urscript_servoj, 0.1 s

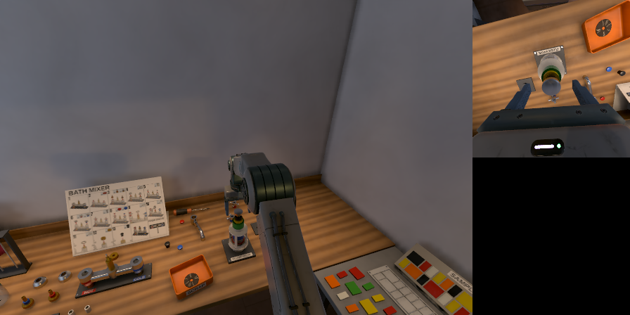R joints -2 47 -2 70 2 63 -1, 694 12 234, 1 0 -100, -2 100 0, 85. Torso joints 595. Base. Camera 15 135 838, 88 -15 -45, -16 -99 0
servoj([-0.0376, 0.8124, -0.0357, 1.2251, 0.0340, 1.0964, -0.0217])
rq_move(59)
set_torso([0.595])
set_base([0.000, 0.000, 0.0000])

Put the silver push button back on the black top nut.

servoj([-0.0390, 0.7854, -0.0368, 1.2060, 0.0328, 1.1428, -0.0185])
set_base([0.000, 0.000, -0.0004])
